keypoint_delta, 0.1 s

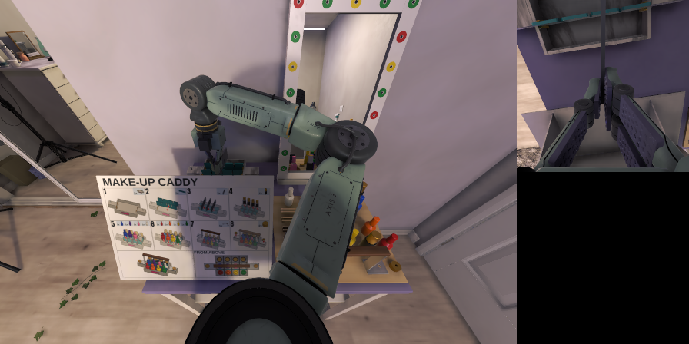R -146 401 442, 0 100 -1, 99 0 -17, 3. Base. Camera 554, 0 70 72, 100 0 0

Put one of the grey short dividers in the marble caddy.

R494513539504500499496500505 B500500500
